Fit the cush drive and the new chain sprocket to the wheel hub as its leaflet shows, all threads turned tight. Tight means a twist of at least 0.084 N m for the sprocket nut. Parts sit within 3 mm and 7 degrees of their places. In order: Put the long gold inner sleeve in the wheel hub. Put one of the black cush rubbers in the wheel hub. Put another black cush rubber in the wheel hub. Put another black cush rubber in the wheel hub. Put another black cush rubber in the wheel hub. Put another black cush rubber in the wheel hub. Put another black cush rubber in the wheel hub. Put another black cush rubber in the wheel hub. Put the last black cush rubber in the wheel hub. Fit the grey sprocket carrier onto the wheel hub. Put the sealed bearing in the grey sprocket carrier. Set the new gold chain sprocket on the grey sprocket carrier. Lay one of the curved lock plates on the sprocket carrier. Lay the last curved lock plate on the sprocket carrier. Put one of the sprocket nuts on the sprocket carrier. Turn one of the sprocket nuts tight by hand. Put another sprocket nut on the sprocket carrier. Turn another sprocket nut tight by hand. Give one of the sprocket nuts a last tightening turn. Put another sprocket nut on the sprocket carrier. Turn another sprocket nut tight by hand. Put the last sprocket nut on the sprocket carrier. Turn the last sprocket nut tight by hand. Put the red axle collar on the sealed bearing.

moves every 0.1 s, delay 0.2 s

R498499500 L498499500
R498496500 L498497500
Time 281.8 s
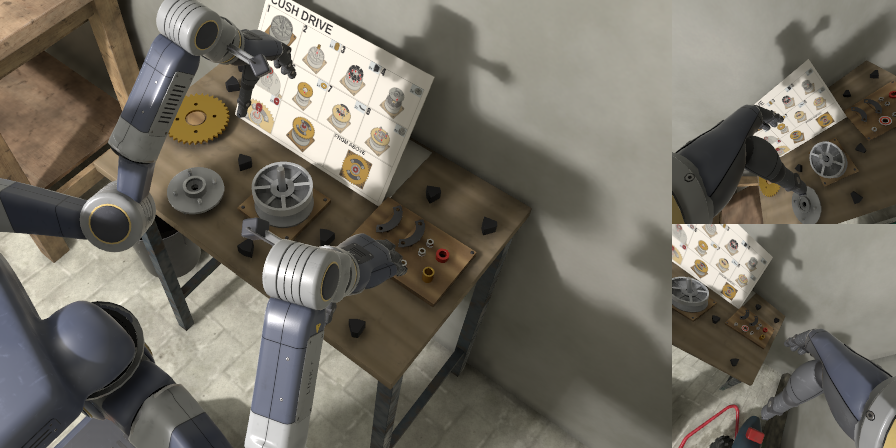C557 R500727370500600500563500578096t515488623i521606624m504606625r487607622l472604602e476725289 L465723461500600500437500422096t515512623i521394624m504394625r487393622l472396602e412725400

R498489500e500491501 L498490500e500490501
R498481500e500483500 L498481499e500482500
R498476499e500478500 L498475499e500476500
R498475499e501477501 L498475499e500476501
R499476500e501478501 L498476500e500477502
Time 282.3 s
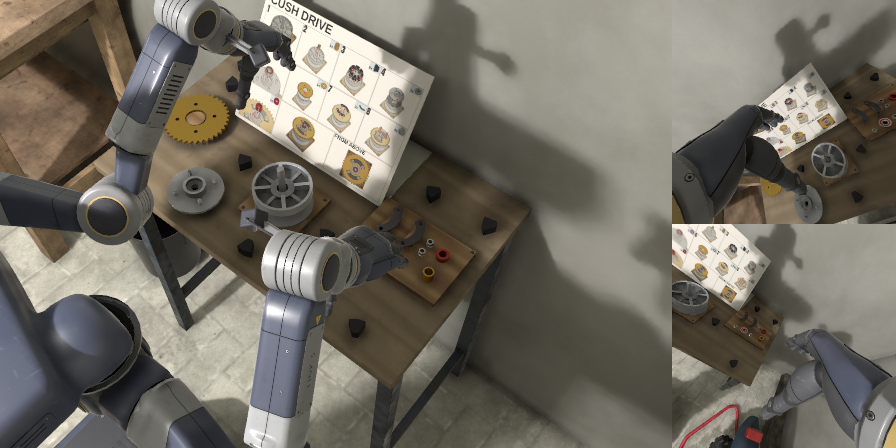C557 R500721370500600500563500578096t515488623i521606624m504606625r487607622l472604602e477720289 L465717461500600500437500422096t515512623i521394624m504394625r487393622l472396602e412721400

R499481500e500481500 L498481500e500481501
R498488500e499488499 L499489500e500487499
hold
hold
hold
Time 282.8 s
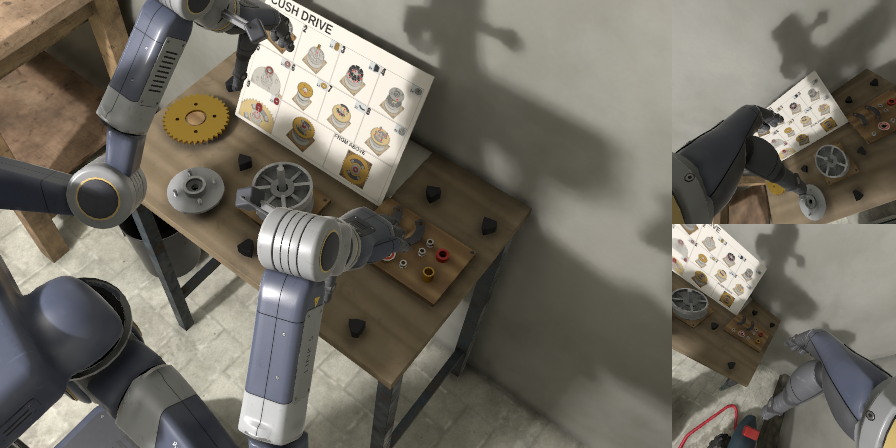C557 R500712370500600500563500578096t515488623i521606624m504606625r487607622l472604602e476709289 L465707461500600500437500422096t515512623i521394624m504394625r487393622l472396602e413710400

hold
R498499500
hold
L498497502500500499500
L498495505501501498500e500501506
L499493509502501497500e500503511
L499491513503501497500e500502515
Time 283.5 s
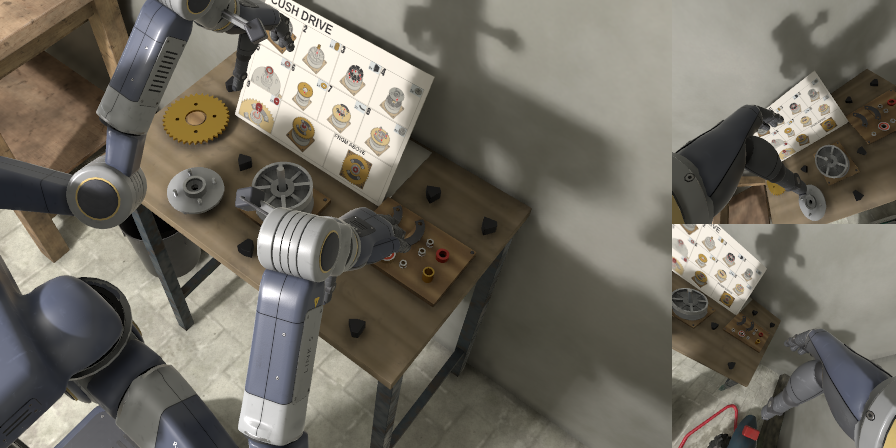C557 R500712369500600500563500578096t515488623i521606624m504606625r487607622l472604602e476709289 L465707461500600500437500422096t515512623i521394624m504394625r487393622l472396602e413710400

L499489516503502496500e500501520
L499487519504503495500e499502522
L499485521505503495500e497505526
L498484523506504495500e496504530
L497484525507505495500e494505533
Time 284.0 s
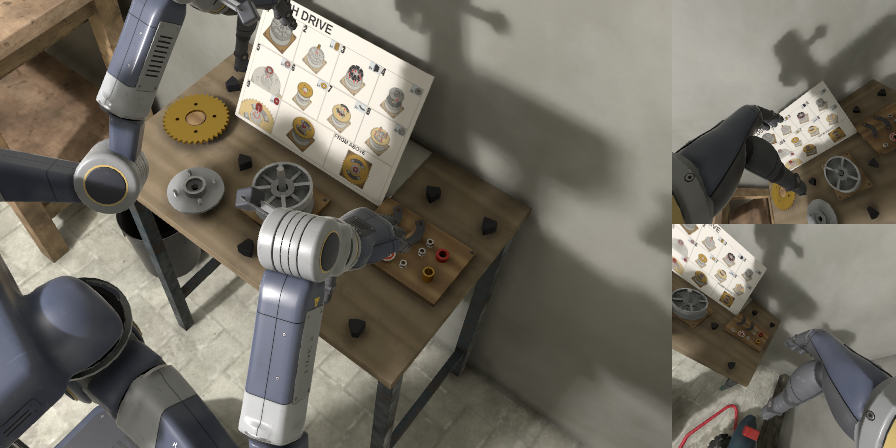C557 R500712370500600500563500578096t515488623i521606624m504606625r487607622l472604602e476709289 L466702469507600505434509425096t515512623i521394624m504394625r487393622l472396602e412711408

L497484526507506495500e492504535
L495485527507506496500e488505540
L494487528508506497500e485505542
L492490528508507498500e482505541
L491494527507508499500e478505542
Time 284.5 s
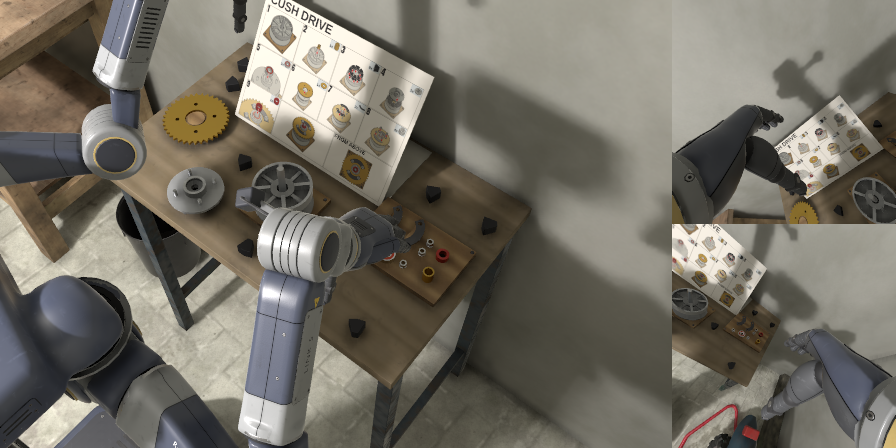C557 R500712369500600500563500578096t515488623i521606624m504606625r487607622l472604602e476710289 L466693483516597517429523434096t515512623i521394624m504394625r487393622l472396602e409713427

L489500527506509500500e474505543
L487506527505509502500e469506542
L484511527504509503500e465505541
L481517526502509504500e461505539
L477523526499509505500e458505535
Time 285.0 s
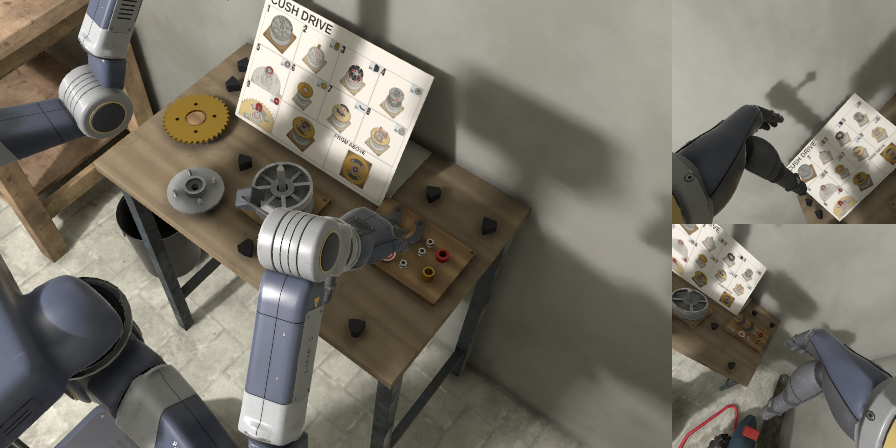C557 R500712370500600500563500578096t515488623i521606624m504606625r487607622l472604602e476710289 L462692499519594527420531449096t515512623i521394624m504394625r487393622l472396602e396716450

L473529525497508505500e454504533
L470533524495507505500e453503529
L466537523493506505500e451504524
L462539521491505504500e450504520
L458541518489504504500e449502516
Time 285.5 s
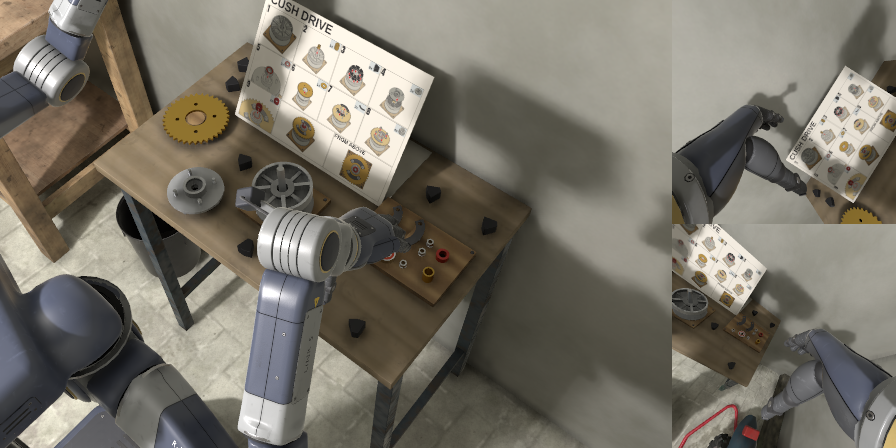C557 R500712370500600500563500578096t515488623i521606624m504606625r487607622l472604602e476710289 L450706513513596523410522462096t515512623i521394624m504394625r487393622l472396602e372718469

L455541515487503503500e450503511
L453540513486502501500e451501508
L453538510485500500500e452502503
L453535507485499499500e455501500
L454532505485498498500e458501497
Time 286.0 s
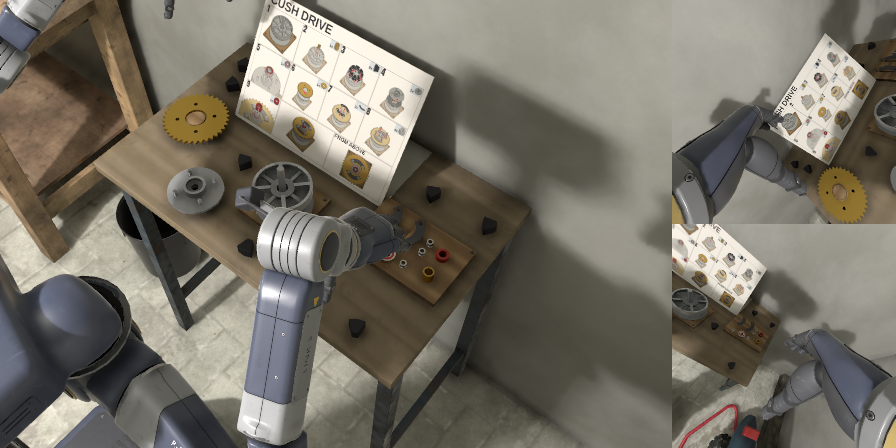C557 R500712370500600500563500578096t515488623i521606624m504606625r487607622l472604602e476710289 L428728522507600502407508465096t515512623i521394624m504394625r487393622l472396602e344721477

L455529503485496497500e461501495
L458526501486495496500e464501493
L460523500487495495500e468502492
L463519499488495495500e471501491
L467516498489495495500e475501491
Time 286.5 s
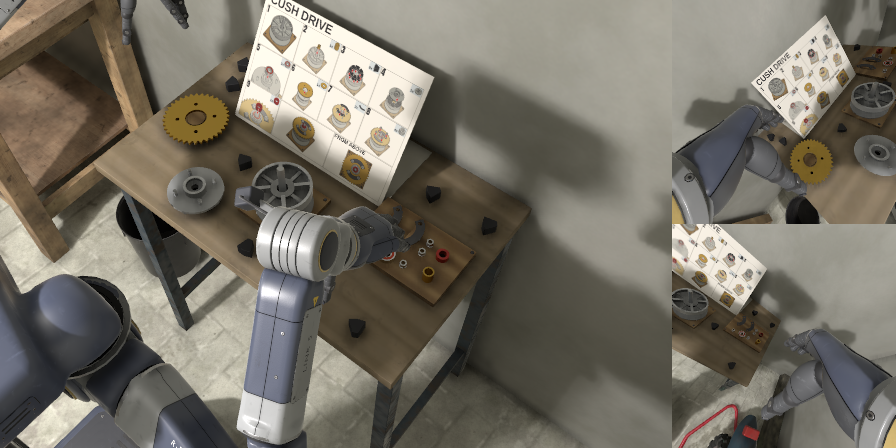C557 R500712370500600500563500578096t515488623i521606624m504606625r487607622l472604602e476710289 L403746524512596476409501459096t515512623i521394624m504394625r487393622l472396602e321721476

L471513498490495495500e479499492
L475511498492495496500e482499492
L480509498494495497500e485499493
L484507497495496497500e489501495
L488504498496498498500e493502495
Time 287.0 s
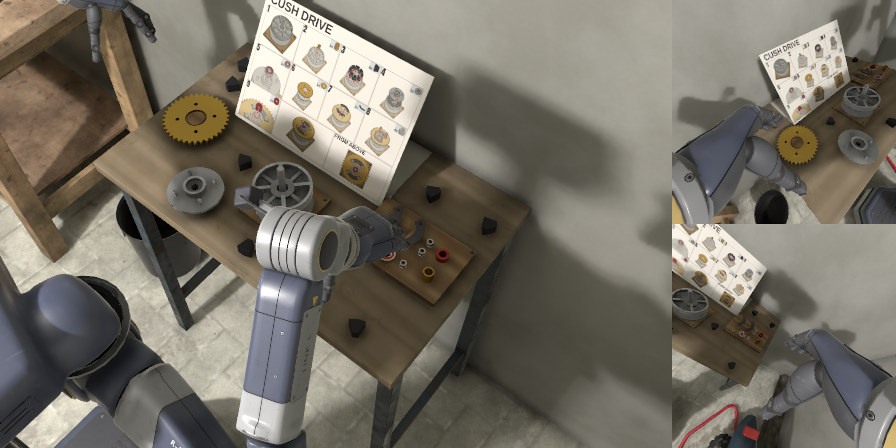C557 R500712370500600500563500578096t515488623i521606624m504606625r487607622l472604602e476710289 L387754523524588459413500450096t515512623i521394624m504394625r487393622l472396602e306722471

L493502499498499499500e498500499
hold
hold
hold
hold
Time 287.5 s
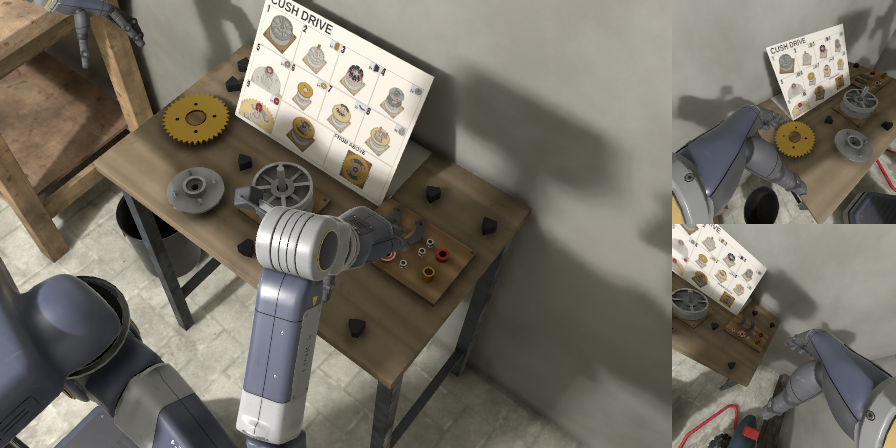C557 R500712370500600500563500578096t515488623i521606624m504606625r487607622l472604602e476710289 L382757523528585455416500446096t515512623i521394624m504394625r487393622l472396602e303722469

L499499498
L499498498
L499498498
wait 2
L499500499
B501500499
B503501498
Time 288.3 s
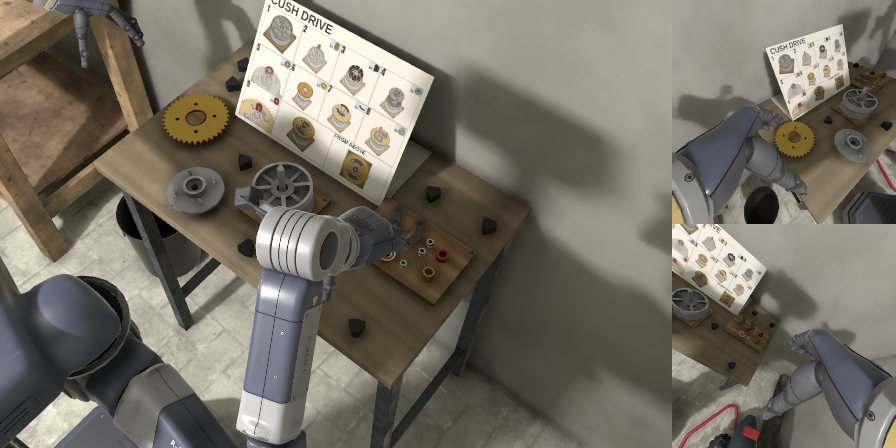C557 R500712370500600500563500578096t515488623i521606624m504606625r487607622l472604602e476710289 L382756522528585455416500446096t515512623i521394624m504394625r487393622l472396602e302722468

B505501497
B507501496
B508502496
B509502495
L499499499 B509502495
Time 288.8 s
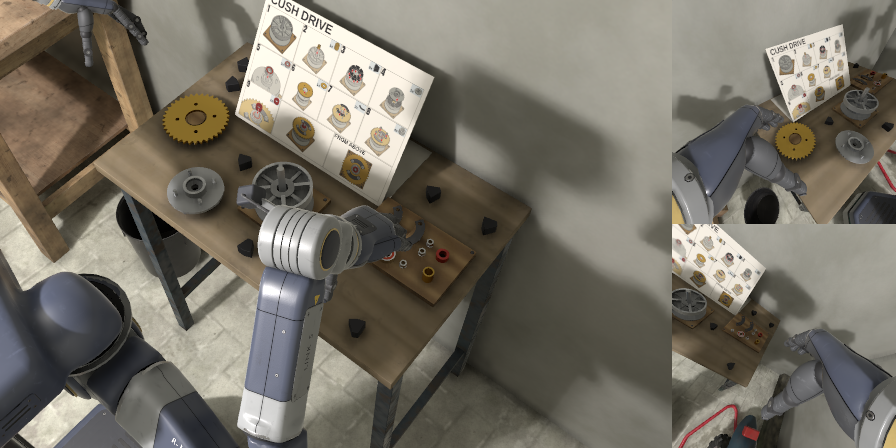C557 R501712370500600500564500577096t515488623i521606624m504606625r487607622l472604602e477710290 L384756524528585455415500447096t515512623i521394624m504394625r487393622l472396602e304722471

B509502495
B507502496
B505501497
hold
hold
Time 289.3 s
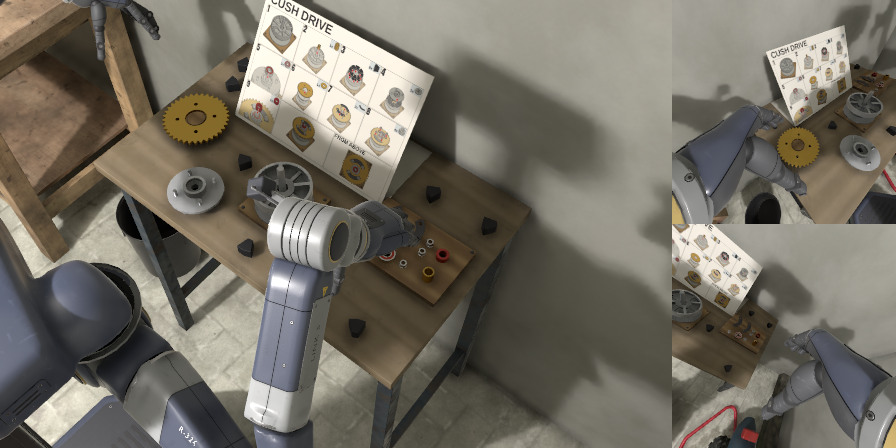C557 R503712372500600500565500576096t515488623i521606624m504606625r487607622l472604602e478710292 L389756528527585455414500449096t515512623i521394624m504394625r487393622l472396602e308722476

hold
hold
hold
hold
hold
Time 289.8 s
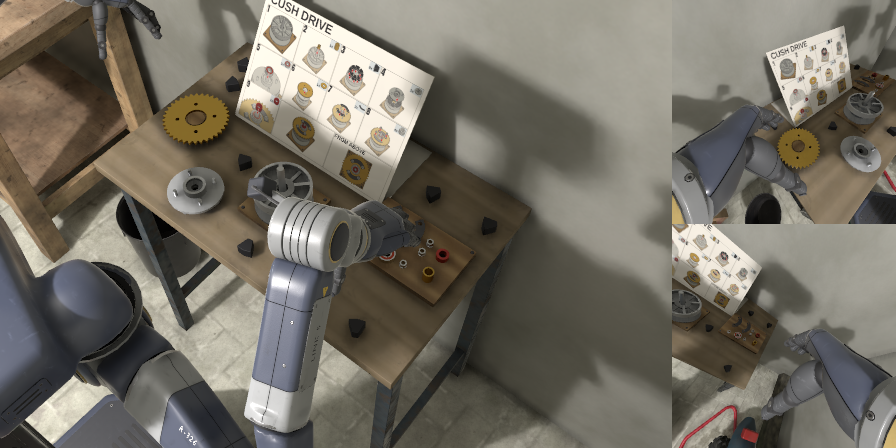C557 R503712372500600500565500576096t515488623i521606624m504606625r487607622l472604602e478710292 L390756528527585455414500449096t515512623i521394624m504394625r487393622l472396602e309722477

hold
hold
hold
hold
hold
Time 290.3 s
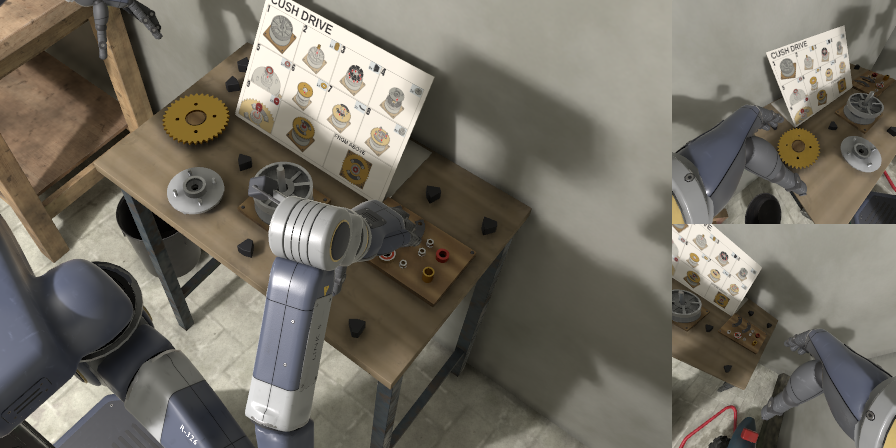C557 R503712372500600500565500576096t515488623i521606624m504606625r487607622l472604602e478710292 L390756528527585455414500449096t515512623i521394624m504394625r487393622l472396602e309722477

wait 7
B501500499
hold
hold
hold
hold
hold
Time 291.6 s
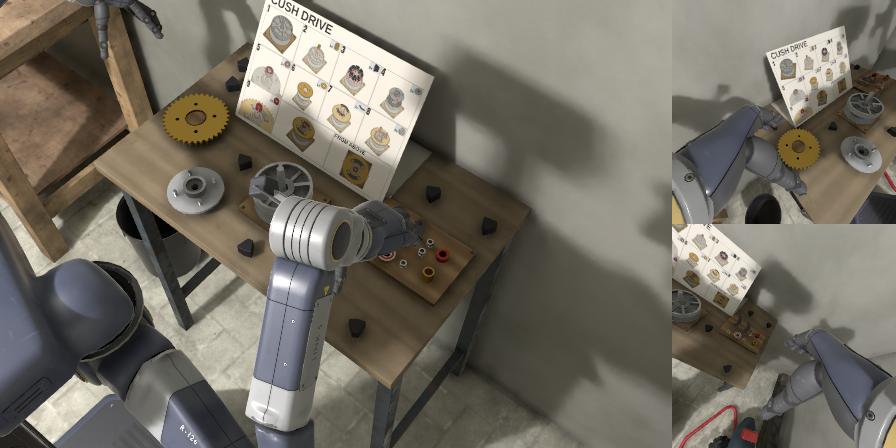C557 R504712372500600500565500576096t515488623i521606624m504606625r487607622l472604602e478710292 L390756529527585455414500449096t515512623i521394624m504394625r487393622l472396602e309722477

hold
hold
hold
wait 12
B500500497
B500500495
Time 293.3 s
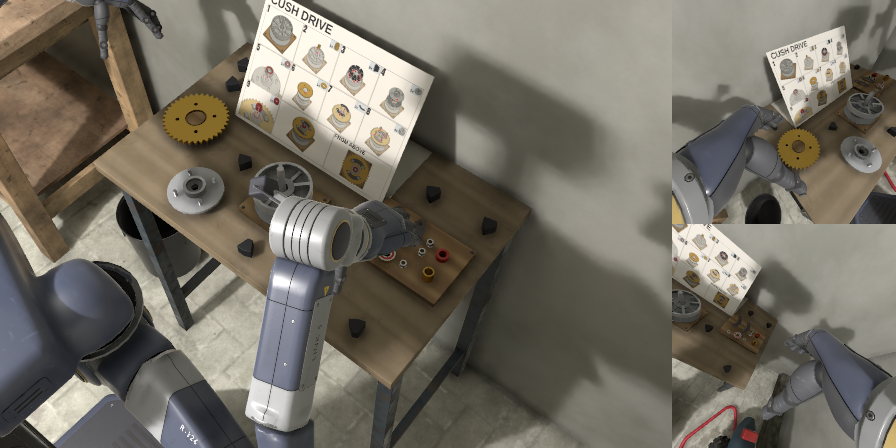C557 R504712372500600500565500576096t515488623i521606624m504606625r487607622l472604602e478710292 L390756529527585455414500449096t515512623i521394624m504394625r487393622l472396602e309722477

hold
hold
hold
hold
hold
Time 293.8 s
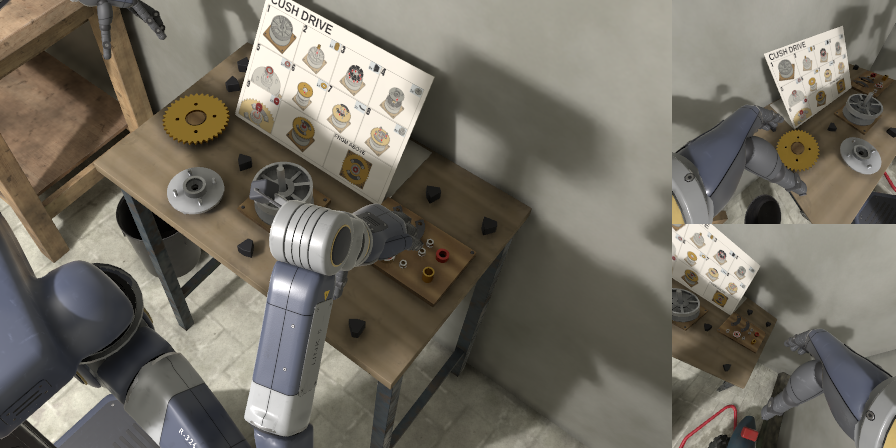C557 R504712371500600500566500575096t515488623i521606624m504606625r487607622l472604602e477710291 L392756528526585454414500450096t515512623i521394624m504394625r487393622l472396602e310722477

hold
hold
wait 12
B500500504
B500500517
B500500535
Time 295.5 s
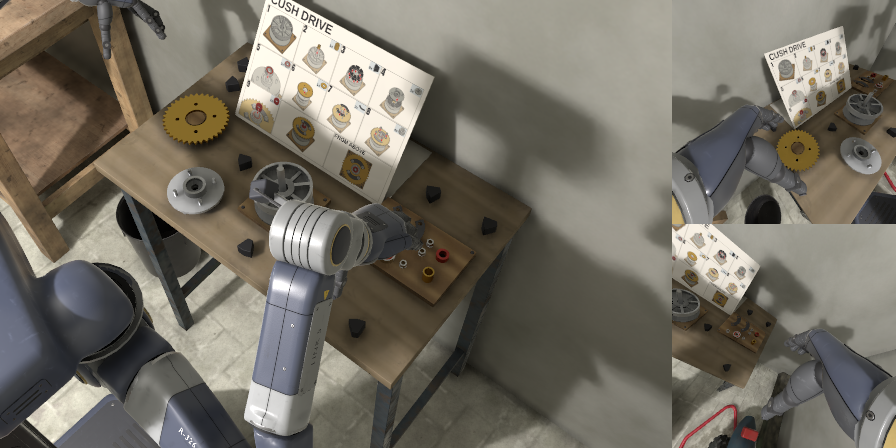C557 R504712371500600500566500575096t515488623i521606624m504606625r487607622l472604602e477710291 L392756528527585454414500450096t515512623i521394624m504394625r487393622l472396602e310722477

B500500550
B500499556
B500499552
B500500540
B500500522
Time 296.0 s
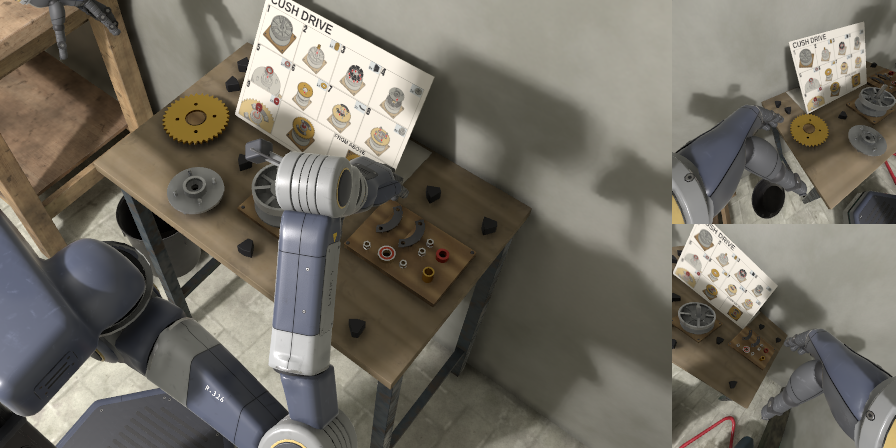C557 R500712393500600500553500585096t515488623i521606624m504606625r487607622l472604602e486710307 L365757530533585459423500437096t515512623i521394624m504394625r487393622l472396602e295722468

hold
B501500500
B502500499
B504500499
B505499500
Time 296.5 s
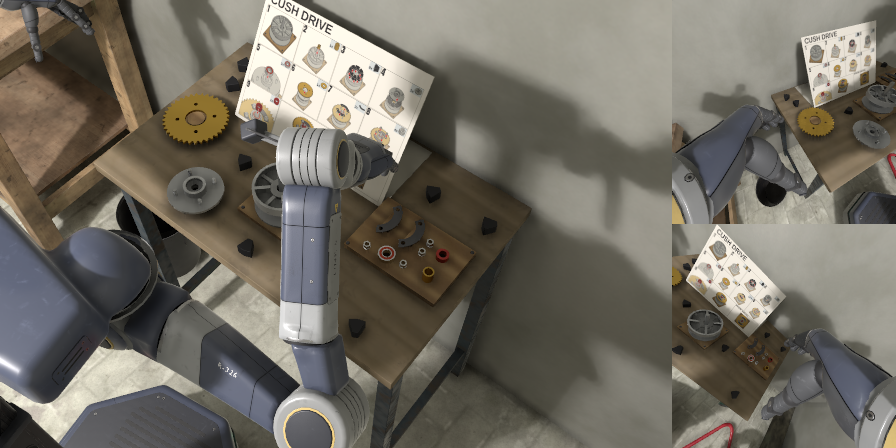C557 R499712400500600500548500587096t515488623i521606624m504606625r487607622l472604602e490710316 L356756529536585461426500432096t515512623i521394624m504394625r487393622l472396602e287722462

B506499500
B507499500
B508500500
B508500500
B509499500
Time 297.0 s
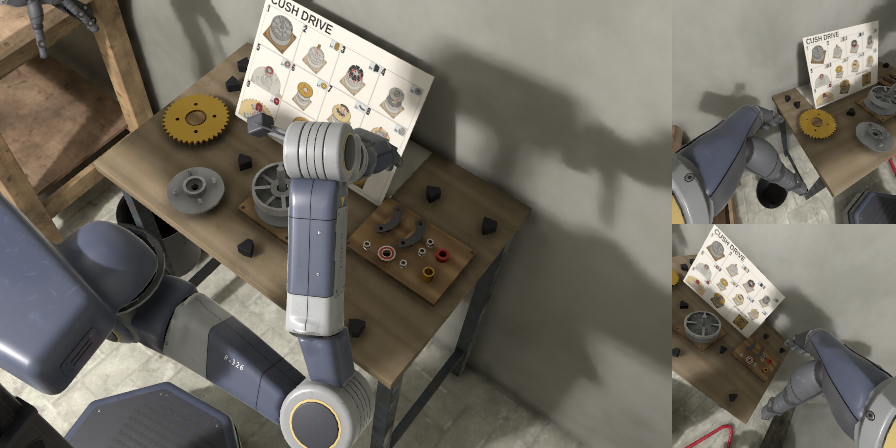C557 R501712402500600500549500587096t515488623i521606624m504606625r487607622l472604602e491710318 L358756532536585461426500432096t515512623i521394624m504394625r487393622l472396602e289722465

B510499500
B510499500
B510499500
B510499500
B511499500
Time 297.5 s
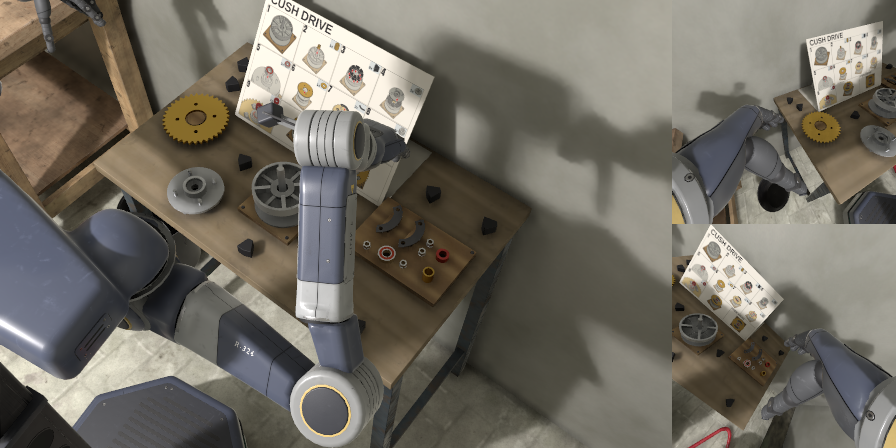C557 R503712407500600500549500587096t515488623i521606624m504606625r487607622l472604602e494710323 L361756537536585461426500432096t515512623i521394624m504394625r487393622l472396602e292722469

B510499500
B510499500
B510499500
B509499500
B508499500
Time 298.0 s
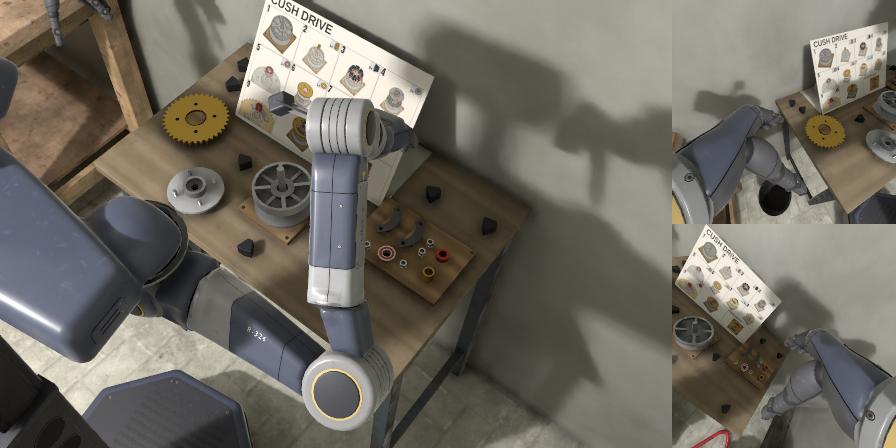C557 R507712411500600500549500587096t515488623i521606624m504606625r487607622l472604602e497710327 L364756541536585461426500432096t515512623i521394624m504394625r487393622l472396602e295722474

B507500500
B507500500
B506499500
B504499500
B503500500
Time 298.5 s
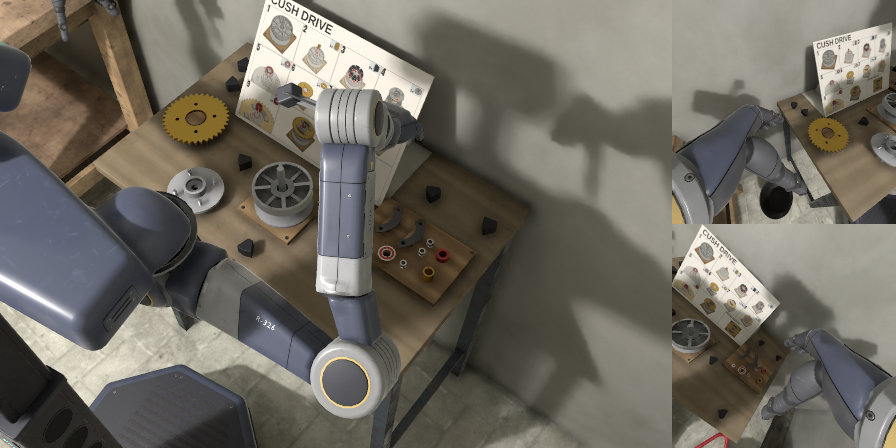C557 R509712415500600500549500587096t515488623i521606624m504606625r487607622l472604602e500710331 L366756545536585461426500432096t515512623i521394624m504394625r487393622l472396602e297722477

hold
B501500500
hold
hold
hold
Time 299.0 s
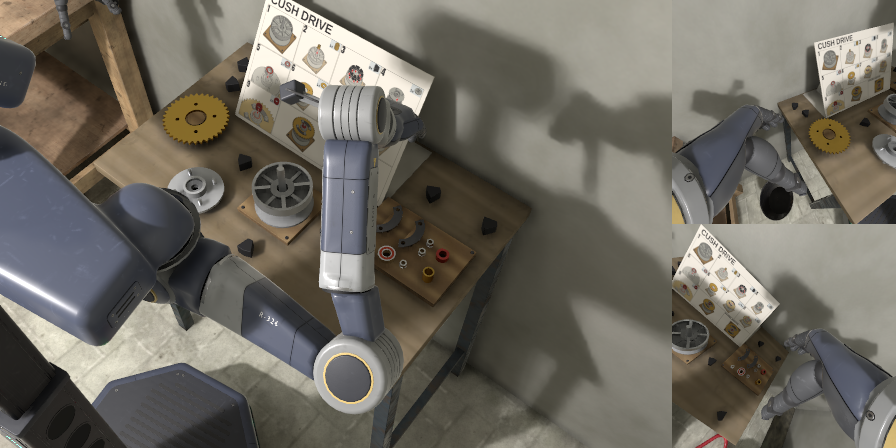C557 R510712416500600500549500587096t515488623i521606624m504606625r487607622l472604602e501710332 L367756546536585461426500432096t515512623i521394624m504394625r487393622l472396602e298722478

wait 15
B501497500
B505488500
B510477500
B513472500
B510478500
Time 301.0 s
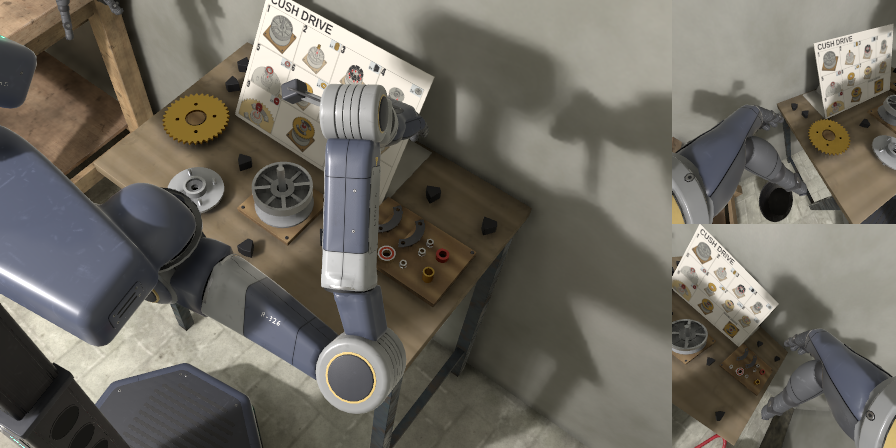C557 R511711416501600500549500587096t515488623i521606624m504606625r487607622l472604602e503710332 L369757545536585461426500432096t515512623i521394624m504394625r487393622l472396602e300722478

hold
B501499497
B501502494
B502503490
B503504487
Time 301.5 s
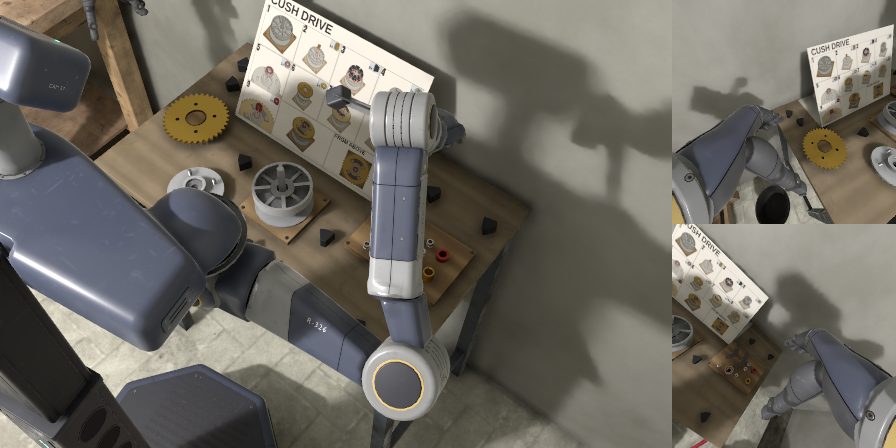C557 R522712414499600500549500587096t515488623i521606624m504606625r487607622l472604602e512710331 L380756544535585461426500433096t515512623i521394624m504394625r487393622l472396602e310722478

B504503485
B504502485
B504502485
B503503487
B502503489
